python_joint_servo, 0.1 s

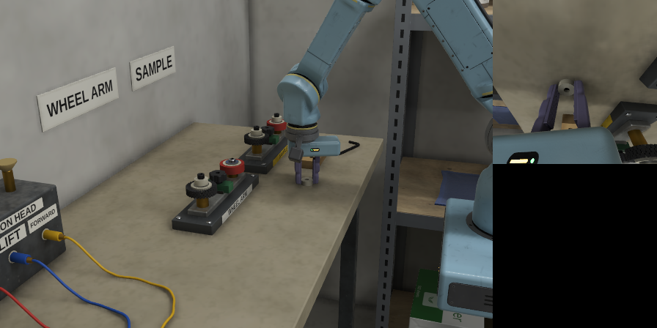R joints -16 29 -17 123 7 35 47, 478 15 865, 1 0 -100, 94 35 0, 24. Torso joints 468. Camera 190 1119 1337, 33 -87 -36, -94 -34 -3
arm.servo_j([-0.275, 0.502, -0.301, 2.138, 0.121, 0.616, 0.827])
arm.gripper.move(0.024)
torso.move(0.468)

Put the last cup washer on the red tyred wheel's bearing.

arm.servo_j([-0.277, 0.499, -0.302, 2.137, 0.118, 0.620, 0.827])
arm.gripper.move(0.000)
